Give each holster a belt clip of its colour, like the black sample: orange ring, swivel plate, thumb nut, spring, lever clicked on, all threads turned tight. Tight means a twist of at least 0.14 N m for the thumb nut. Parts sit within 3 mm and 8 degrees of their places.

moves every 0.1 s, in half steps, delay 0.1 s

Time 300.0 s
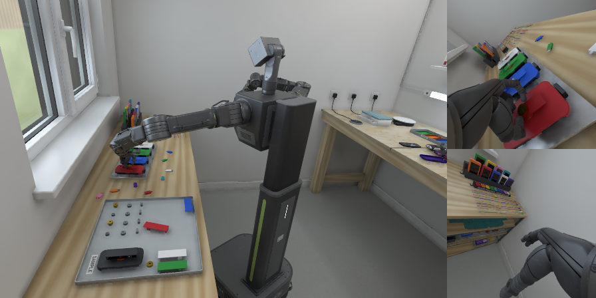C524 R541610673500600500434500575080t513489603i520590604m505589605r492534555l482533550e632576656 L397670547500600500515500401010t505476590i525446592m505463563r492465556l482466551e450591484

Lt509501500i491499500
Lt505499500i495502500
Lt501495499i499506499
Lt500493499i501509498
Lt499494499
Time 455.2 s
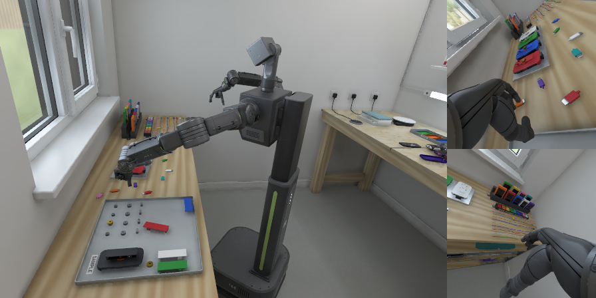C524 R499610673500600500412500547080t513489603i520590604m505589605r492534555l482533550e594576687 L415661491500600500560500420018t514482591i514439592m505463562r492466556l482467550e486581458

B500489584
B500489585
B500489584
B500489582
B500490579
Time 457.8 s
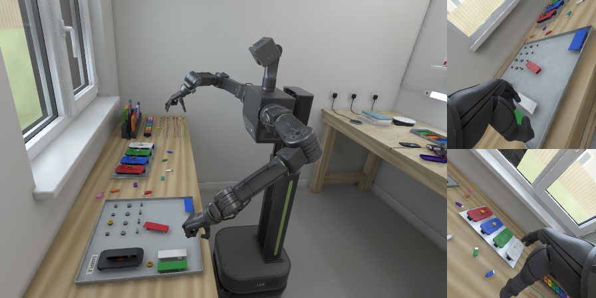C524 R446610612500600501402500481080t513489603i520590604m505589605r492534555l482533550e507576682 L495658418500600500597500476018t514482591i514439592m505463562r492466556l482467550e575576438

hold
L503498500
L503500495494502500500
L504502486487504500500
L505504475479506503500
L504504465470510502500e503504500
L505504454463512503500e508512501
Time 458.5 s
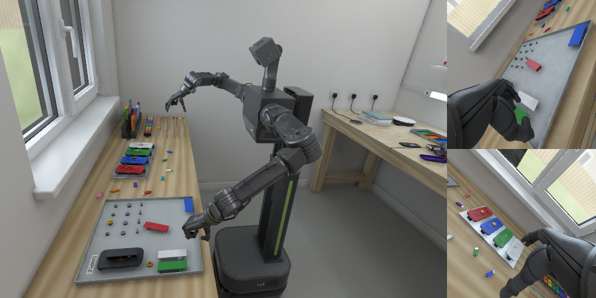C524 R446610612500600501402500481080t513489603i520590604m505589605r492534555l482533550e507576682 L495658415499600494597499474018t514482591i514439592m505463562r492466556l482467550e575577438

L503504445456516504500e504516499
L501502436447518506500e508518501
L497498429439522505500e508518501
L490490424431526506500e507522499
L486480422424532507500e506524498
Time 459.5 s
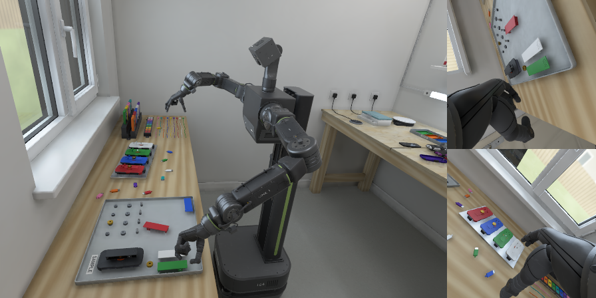C524 R446610612500600501402500481080t513489603i520590604m505589605r492534555l482533550e507576682 L489653386474560424583474451018t514482591i514439592m505463562r492466556l482467550e577585438

L431436493400564509500
L425436517397570506500
L420440542398576503500e481536503
L418450567398580500500e477536504
L423466592398584498500e474538504
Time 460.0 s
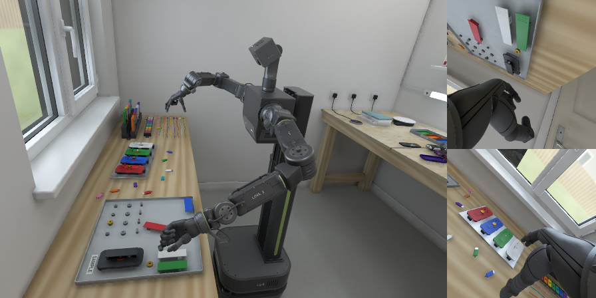C524 R446610612500600501402500481080t513489603i520590604m505589605r492534555l482533550e507576682 L474638385436499424562441448018t514482591i514439592m505463562r492466556l482467550e575592438

L428482609397588493500e470536505
L438500621397592490500e468534506
L449522628399592484500e463534506
L460542626400592478500e461530507
L474558617401590474500e456526506
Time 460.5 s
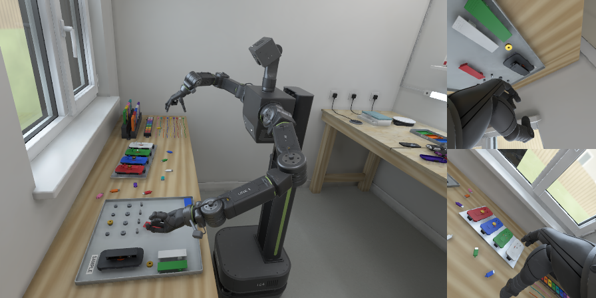C524 R446610612500600501402500481080t513489603i520590604m505589605r492534555l482533550e507576682 L458634408406469489533409474019t514482591i514439592m505463562r492466556l482467550e570599439

L486570601402590468500e454522508
L499580582404586464500e451518508
L508584556405580460500e450514509
L516582531408574457500e450510509
L521574506410566456500e450508509
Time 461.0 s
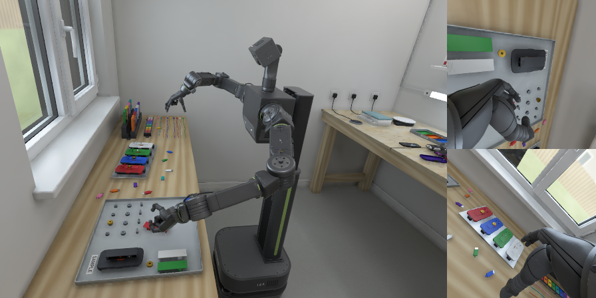C524 R446610612500600501402500481080t513489603i520590604m505589605r492534555l482533550e507576682 L455650431419506558513405528019t514482591i514439592m505463562r492466556l482467550e561603441

L521562485411558455500e452504509
L520548465414552455500e451502510
L520530449417544455500e454500511
L517514440421536457500e455498509
L514498433424530460500e461496510
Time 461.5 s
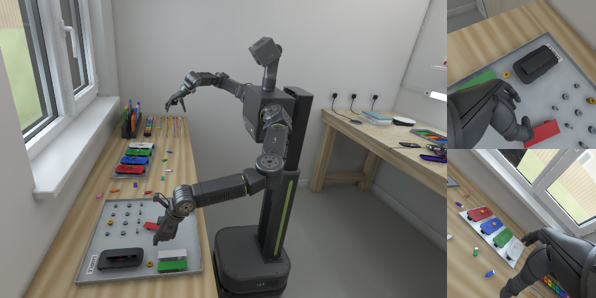C524 R446610612500600501402500481080t513489603i520590604m505589605r492534555l482533550e507576682 L460664428458566562509435575019t514482591i514439592m505463562r492466556l482467550e552604443

L512486431429524463500e462494508
L508474433435518466500e464496510
L506466439441514471500
L504462446448510476500
L504462455456508480500
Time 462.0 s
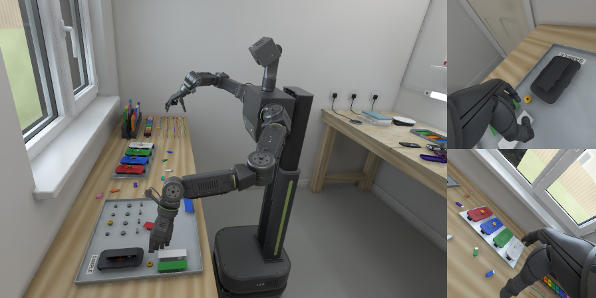C524 R446610612500600501402500481080t513489603i520590604m505589605r492534555l482533550e507576682 L463663413487595527512475596019t514482591i514439592m505463562r492466556l482467550e545603444

L503466463464504483500
L501470470471502488500
L502478480479502491500
hold
hold
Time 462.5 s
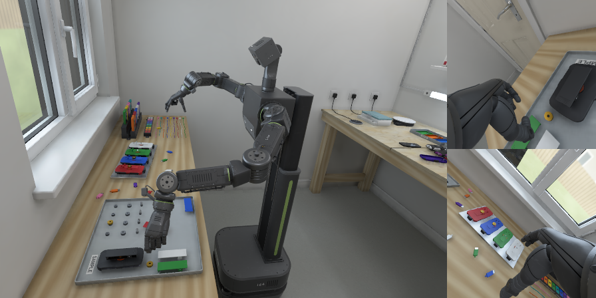C524 R446610612500600501402500481080t513489603i520590604m505589605r492534555l482533550e507576682 L464657404499600502514498599019t514482591i514439592m505463562r492466556l482467550e541601445

hold
hold
L503514500
L502530499
L502550499
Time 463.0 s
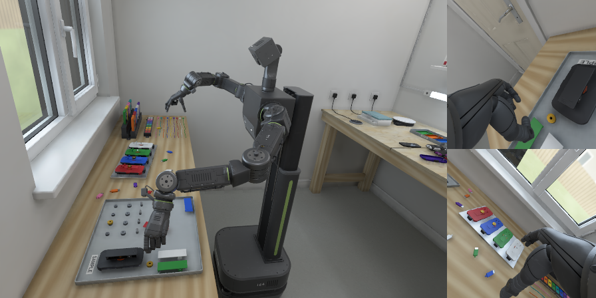C524 R446610612500600500402500481080t513489603i520590604m505589605r492534555l482533550e507576682 L464657404500600500515500599019t514482591i514439592m505463562r492466556l482467550e541601445

L503562500
L503558500
L504548502
L504528502
hold
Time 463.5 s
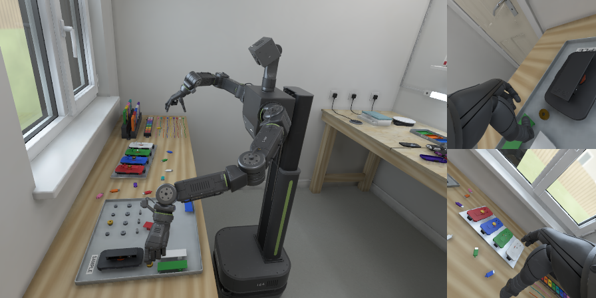C524 R446610612500600501402500481080t513489603i520590604m505589605r492534555l482533550e507576682 L464668403500600500515500599019t514482591i514439592m505463562r492466556l482467550e539605448

L501502502
hold
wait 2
L495502507
L488506510497500500500
L483512514
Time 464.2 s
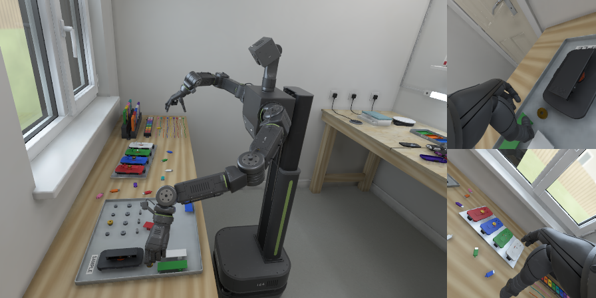C524 R446610612500600501402500481080t513489603i520590604m505589605r492534555l482533550e507576682 L463670403500600500515500599019t514482591i514439592m505463562r492466556l482467550e538606448

L483516514
L486522512
L491526508
L495530507
L498532504
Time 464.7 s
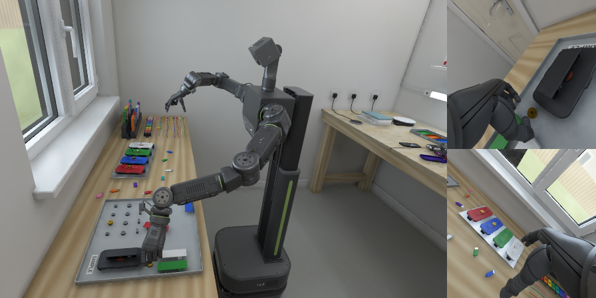C524 R446610612500600500402500481080t513489603i520590604m505589605r492534555l482533550e507576682 L460674406500600499515501599019t514482591i514439592m505463562r492466556l482467550e534608451

L501530502
L501524502
L503516500
L501510502
hold
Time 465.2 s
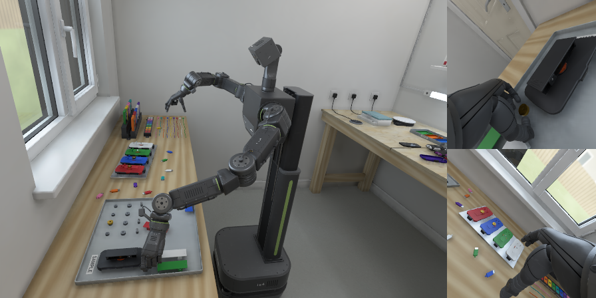C524 R446610612500600500402500481080t513489603i520590604m505589605r492534555l482533550e507576682 L460679406500600499515501599019t514482591i514439592m505463562r492466556l482467550e532611454

hold
hold
Lt500497500i500503500
Lt501495500i501505500
Li501505500
Li501505500
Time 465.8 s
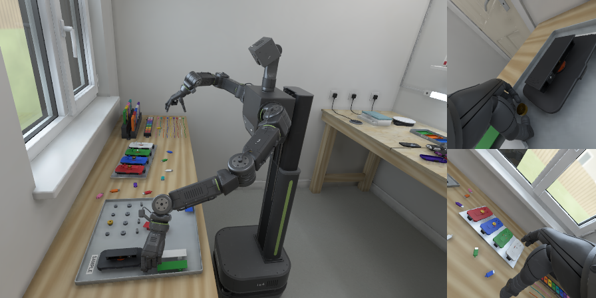C524 R446610612500600500402500481080t513489603i520590604m505589605r492534555l482533550e507576682 L460680406500600499515501599015t514480591i514441592m505463562r492466556l482467550e531611454

Li500505500
Lt500498500i500505500
Lt500500499i500501500
Lt500499498i501502498m500500499r500500499l500500499
Lt500498498i501503497m500500497r500500497l500500498
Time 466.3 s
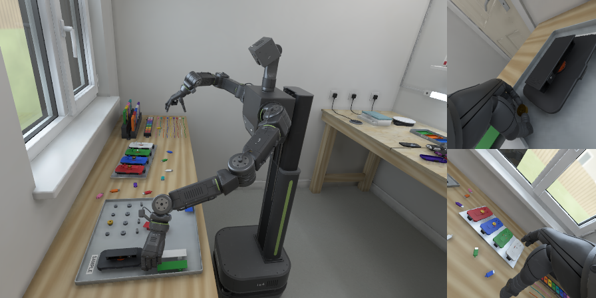C524 R446610612500600500402500481080t513489603i520590604m505589605r492534555l482533550e507576682 L460680406500600499515501599010t514477591i515447592m505463562r492466556l482467550e531611454

L504494502t500496499i500505498
L504488502i500504499m500500497l500500498
L503474500m500500497r500500498l500500498
L501462502r500500498
L501440502m500500497r500500498l500499498
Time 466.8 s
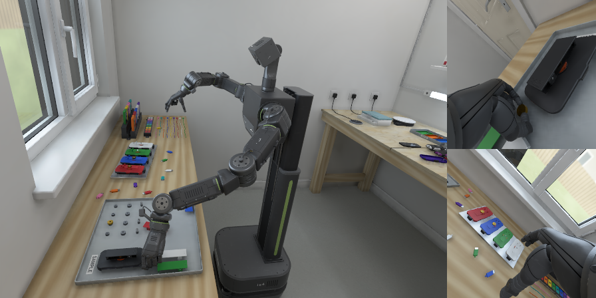C524 R446610612500600500402500481080t513489603i520590604m505589605r492534555l482533550e507576682 L460679406500600499515501599009t514476590i515447592m506463558r492466552l482467547e532611453

L501422502
L501414502
L503420500r500499498l500499499
L504444502i501505498m500500499
hold
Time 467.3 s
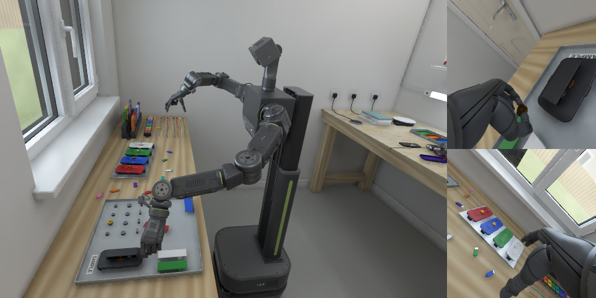C524 R446610612500600500402500481080t513489603i520590604m505589605r492534555l482533550e507576682 L460665406500600499515501599009t515476591i515447592m506463555r492466550l482466545e536605449

Lr500499499
Lt500498499i501504498
Lt500499499i500503499m500500501
Lr500500501l501501501
Lm500500502r500501502 B500500498
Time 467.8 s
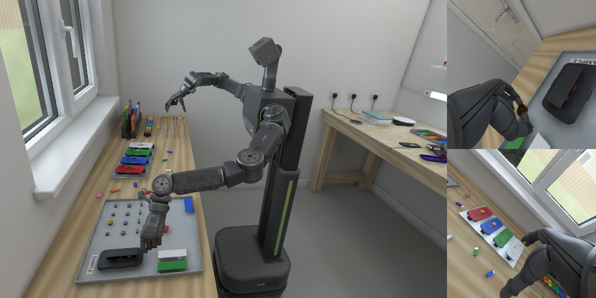C524 R446610612500600501402500481080t513489603i520590604m505589605r492534555l482533550e507576682 L460661406500600499515501599009t515476591i515447592m506463555r492464548l482465544e537603448

B501500492
B502500482
B502499471
B503499462
B504499454
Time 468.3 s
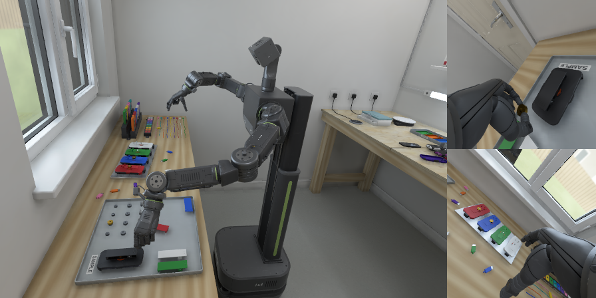C524 R447610618500600501401500486080t513489603i520590604m505589605r492534555l482533550e512576685 L452661411500600499520501598009t515476590i515447592m506463557r492465550l482466545e531603450

B505499445
B505498438
B506498431
B506498426
B507498421
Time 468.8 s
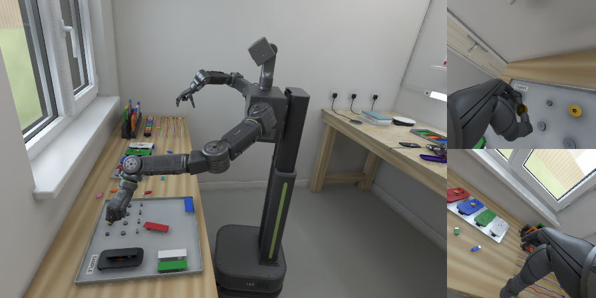C524 R457610644500600501400500506080t513489603i520590604m505589605r492534555l482533550e534576696 L420661441500600499539501592009t515476590i515447592m506463557r492465550l482466545e505603462

Li501504498 B507498418
B507498416
B507498415
B507498416
Lt500498499 B507498417
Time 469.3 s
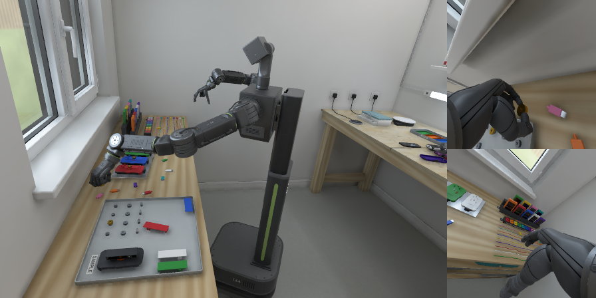C524 R481610676500600500406500535080t513489603i520590604m505589605r492534555l482533550e570576704 L385661493500600499564501576009t515476590i515447592m506463557r492465550l482466545e473603488

B507498420
Lm500500499 B507498423
B506499428
B505499434
B505499442
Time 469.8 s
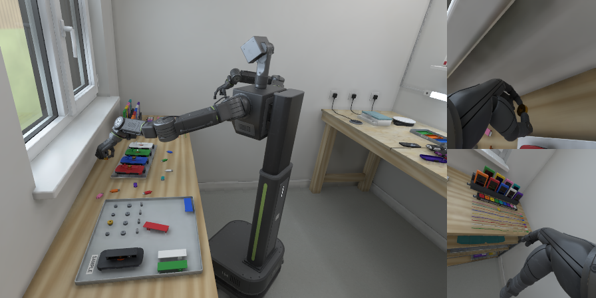C524 R511610700500600500420500560080t513489603i520590604m505589605r492534555l482533550e604576701 L368661551500600499583501555009t515476591i515447592m506463556r492465550l482466545e450603522

B504498449
B504499458
B503499467
B502500476
B501500486
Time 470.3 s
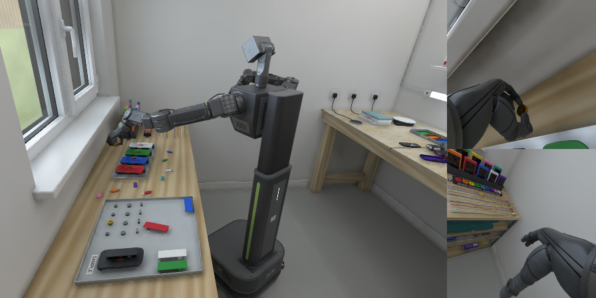C524 R533610709500600500432500573080t513489603i520590604m505589605r492534555l482533550e624576694 L366661588499600499592501540009t515476591i515447592m506463556r492465550l482466545e442603545

hold
hold
hold
hold
hold
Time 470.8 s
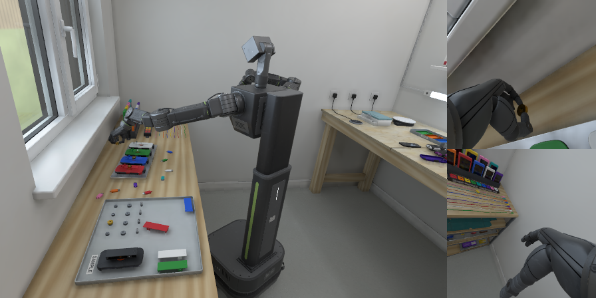C524 R536610710500600500434500575080t513489603i520590604m505589605r492534555l482533550e627576693 L366661593499600499593501537009t515476591i515447592m506463556r492465550l482466545e441603548

L502492499
L502486499502500499500
L502478499e496484498
L502476499e494480500
L503480497
hold
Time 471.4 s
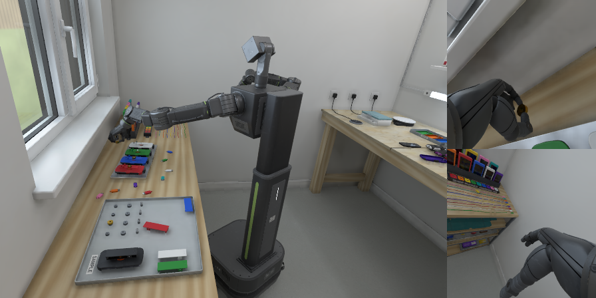C524 R536610710500600500434500575080t513489603i520590604m505589605r492534555l482533550e627576693 L366659593500600500593500537009t515476591i515447592m506463556r492465550l482466545e440601547

hold
hold
hold
L503498500500502500500
L510504502500512500500
L524510503500532500500e509512464
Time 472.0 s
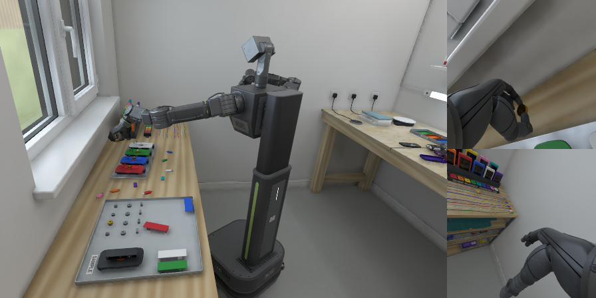C524 R536610710500600500434500575080t513489603i520590604m505589605r492534555l482533550e627576693 L366657593500600500593500537009t515476591i515447592m506463556r492465550l482466545e440600547

L541512505502560499500e517518433
L555498506502588499500e524516408
L559474505502602499500r500499499e528506403
L552452503500600500500i500505498l500500499e527494414
L542442503501588502500t500497499m500500499l500499499e521490435
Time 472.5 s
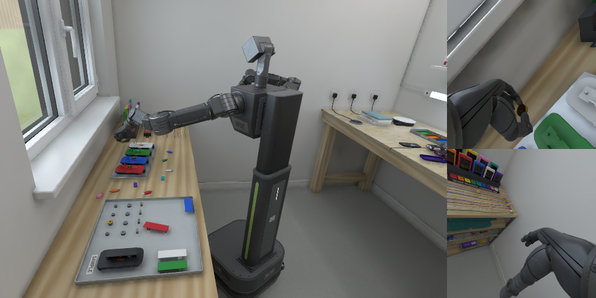C524 R536610710500600500434500575080t513489603i520590604m505589605r492534555l482533550e627576693 L374657594501600500599499489009t515476591i515447592m506463556r492465550l482466545e443602533

L529444504501568502500i501505498r500500499e515486456
L521458503501546502500e508492475
hold
L506488500500510500500
Lt500499499i500503498
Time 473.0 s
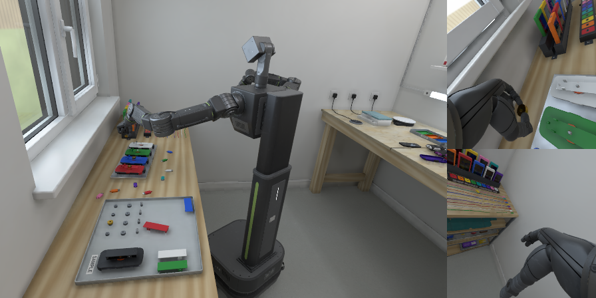C524 R536610710500600500434500575080t513489603i520590604m505589605r492534555l482533550e627576693 L379649594500600500588500452009t515476591i515447592m506463555r492465549l482465544e446600524

L502498499m500500501r500500501l500501501
Lm500500502
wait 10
Lr500501501
hold
hold
L503498500
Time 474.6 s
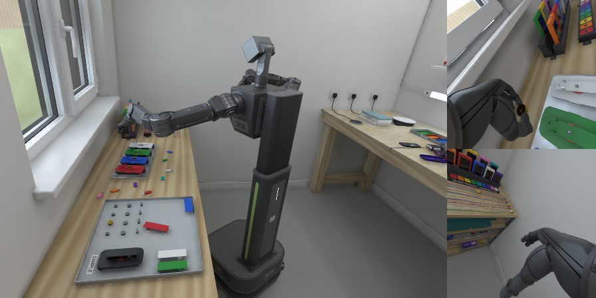C524 R536610710500600500434500575080t513489603i520590604m505589605r492534555l482533550e627576693 L379649594500600500587500451009t515476591i515447592m506463557r492466551l482466545e446600523

L509496511500498494500i501504498r500499499
L522492531504492483500t500498499
L538484560508482469500m500500499
L554468585517466446500e477512572
L564448603531446419500e473502589
L563428604549428397500e474488580
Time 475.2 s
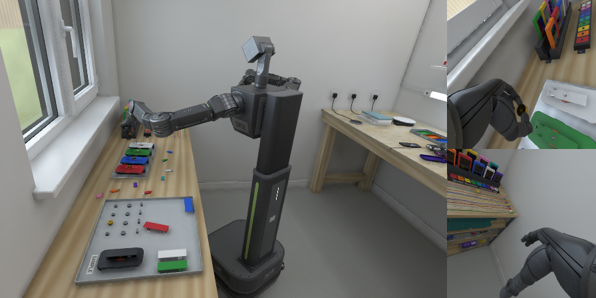C524 R536610710500600500434500575080t513489603i520590604m505589605r492534555l482533550e627576693 L384647602515599505590488459009t515476591i515447591m506463556r492465550l482466545e444602530

L555416592569416386500t500497499i501505498l500499499e485490547
L540410574587410389500m500500499r499500499e499492496
L526408554601410400500e512498450
L511410538604414419500i500505498r500500499e523498422
L501416526597424438500e528496418
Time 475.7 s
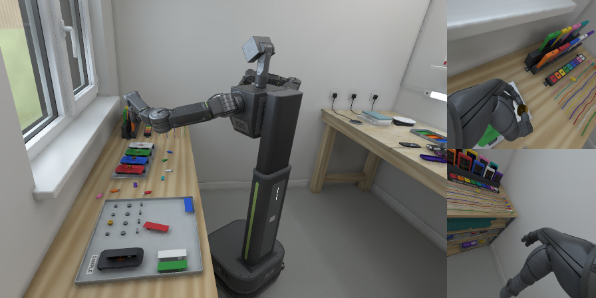C524 R536610710500600500434500575080t513489603i520590604m505589605r492534555l482533550e627576693 L396630623556551565575435487009t515476591i515447592m506463555r491465549l482465544e442601536

L495424515586434456500e527492427
L488430508576442469500e523494444
L483436501567450480500e519496458
L478442495558456488500
L477450491547464494500
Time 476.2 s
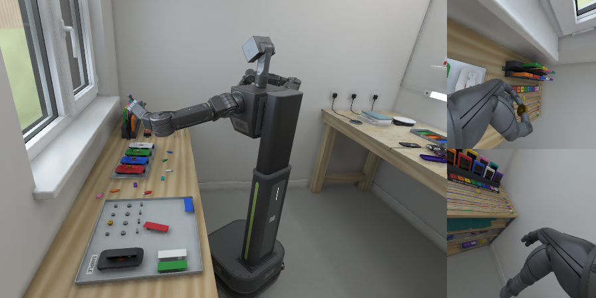C524 R536610710500600500434500575080t513489603i520590604m505589605r492534555l482533550e627576693 L394612628524485596559423474009t515476591i515447592m506463555r492465549l482465544e447600522

L481462490531474497500
L488478492520484499500
hold
Lt500499499i501503499
Lm500500501r500500501l501501501
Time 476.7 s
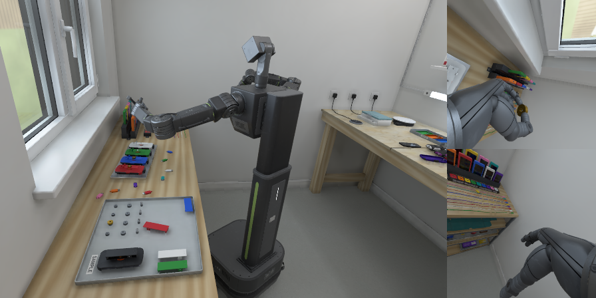C524 R536610710500600500434500575080t513489603i520590604m505589605r492534555l482533550e627576693 L390604627506463593561428467009t515476591i515447592m506463555r492465549l482465544e448601520

hold
Lm500500502r500500501
Ll500500501
L502496499500498497500
L500494500500498494500
L497488500502494487500
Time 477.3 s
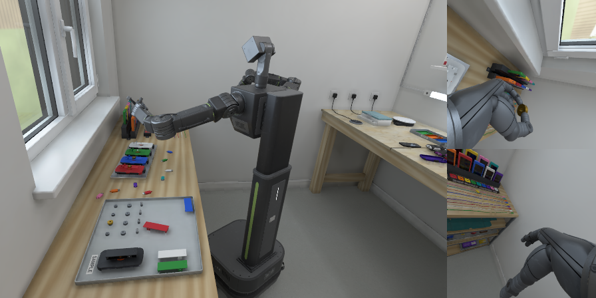C524 R536610710500600500434500575080t513489603i520590604m505589605r492534555l482533550e627576693 L390604627506463593561428467009t515476591i515447592m506463557r492465550l482466546e448602520

L494486500506492482500
L493484498508490475500e493466498
L492484497511488470500e492462499
L489484496513488466500e492456499
L488486495513486463500e491458502
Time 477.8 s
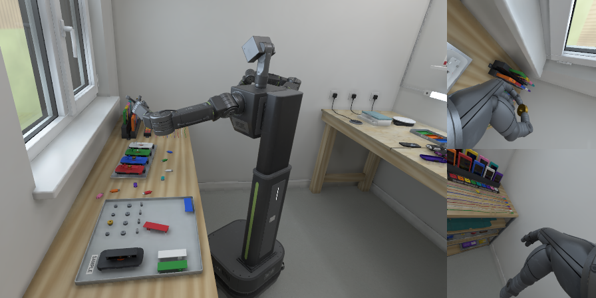C524 R536610710500600500434500575080t513489603i520590604m505589605r492534555l482533550e627576693 L388602627495459591553421468009t515476591i515447592m506463557r492465550l482466546e447596520

L486488493514484461500e491462505
L486490493516484457500i500504498e493464504
L485492492521482453500e492470506
L485494492525480447500
L481498490532478441500t500498499m500500499e495482507
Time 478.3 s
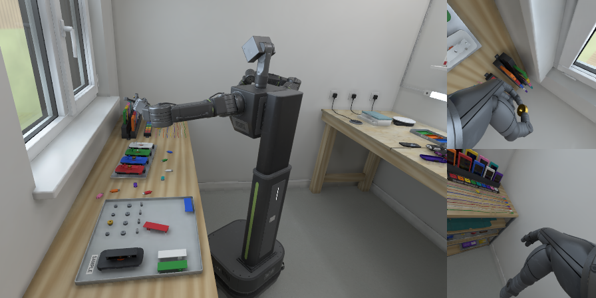C524 R536610710500600500434500575080t513489603i520590604m505589605r492534555l482533550e627576693 L384599626473454585532413463009t515476591i515447592m506463557r492465550l482466546e446588520

L480502488538474433500l500500499e497494508
Re498498501 L480508488541472431500e500522506
L484514490541474434500
L487518490539476441500
L489518491537480450500
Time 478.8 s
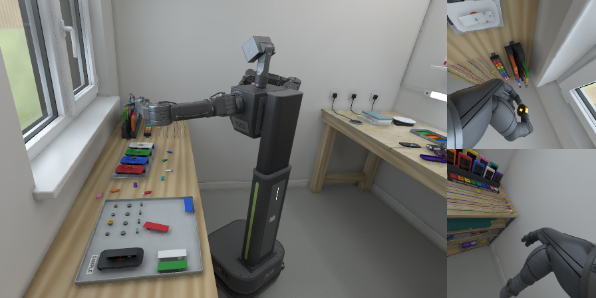C524 R536610710500600500434500575080t513489603i520590604m505589605r492534555l482533550e627576693 L378600624439455565501417444009t515476591i515447592m506463556r492465550l482466545e445589520

L489518491533482459500t500497499i501505498m500500499r500500499e505548506
L492518491530484467500l500499499e505550509
L495520491526486472500e506548508
L496518493522486479500m500500499r500500499
L498514494515490484500
